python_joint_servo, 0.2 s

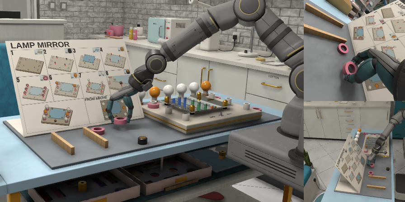R joints -22 40 24 92 -30 15 14, 466 374 883, 0 0 -100, 68 74 0, 33, tips 12 13 104, 21 59 105, 5 58 105. Torso joints 537. Base. Camera -549 951 1234, 80 -55 -24, -56 -83 4
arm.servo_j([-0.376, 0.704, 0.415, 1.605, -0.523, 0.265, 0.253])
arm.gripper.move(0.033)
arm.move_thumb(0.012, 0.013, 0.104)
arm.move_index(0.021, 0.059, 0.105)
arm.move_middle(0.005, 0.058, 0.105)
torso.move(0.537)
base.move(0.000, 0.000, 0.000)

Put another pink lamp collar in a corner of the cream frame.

arm.servo_j([-0.015, 0.560, 0.715, 1.843, -0.446, 0.264, -0.007])
arm.gripper.move(0.018)
arm.move_thumb(0.014, 0.027, 0.102)
arm.move_index(0.019, 0.049, 0.103)
arm.move_middle(0.005, 0.052, 0.104)
